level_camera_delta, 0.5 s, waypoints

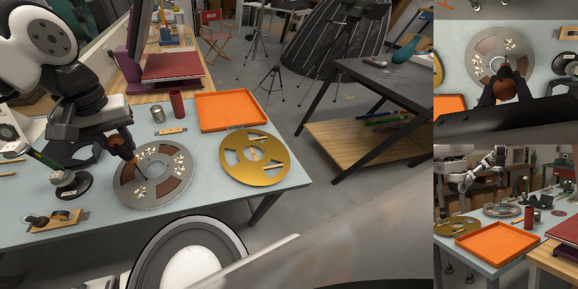R -230 272 224, 0 100 1, -91 0 -42, 31. Base. Camera 454, 0 76 65, 100 0 0

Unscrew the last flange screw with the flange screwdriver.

R498502498500371499490 B500500500
